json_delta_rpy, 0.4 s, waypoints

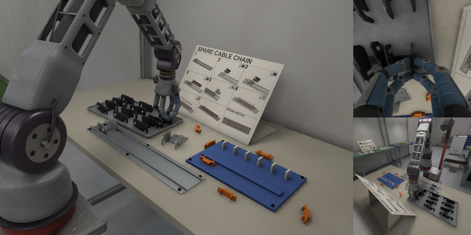R 849 172 879, 0 -1 -100, 99 -11 0, 4, tips 18 -10 147, 18 11 147, -18 8 147, -18 -8 147. Base. Camera 154 -574 1341, 64 64 -42, 71 -70 3

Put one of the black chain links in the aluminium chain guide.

{"arm": {"position": {"x": -9.1, "y": 1.5, "z": 45.7}, "grip": 0.00, "thumb": {"thumb_x": 0.0, "thumb_y": 29.0, "thumb_z": -18.0}, "index": {"index_x": 0.0, "index_y": -41.0, "index_z": -29.0}, "middle": {"middle_x": 0.0, "middle_y": -38.0, "middle_z": -28.0}, "ring": {"ring_x": 0.0, "ring_y": 38.0, "ring_z": -28.0}}, "base": {"forward": 0.0, "left": 0.2, "turn_left": 0.0}}
